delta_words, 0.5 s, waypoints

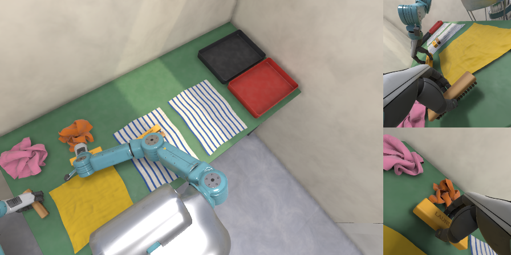R -377 1083 291, -3 100 5, -47 -6 88, 32, tips 15 20 124, 21 67 126, 4 67 125. L -545 1078 68, 0 100 0, -74 0 -68, 26, tips 16 -25 124, 20 -67 125, 4 -66 125. Base. Camera 1939, 12 91 39, 99 -13 0

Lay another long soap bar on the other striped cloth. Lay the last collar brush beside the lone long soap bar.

R right 12 up 8 away 8 ccw 2 close 15t501517497i499489497m500495499 L right 12 up 8 away 14 tipaway 2 ccw 17 close 15t501485496i500509497m500506498 B500500500
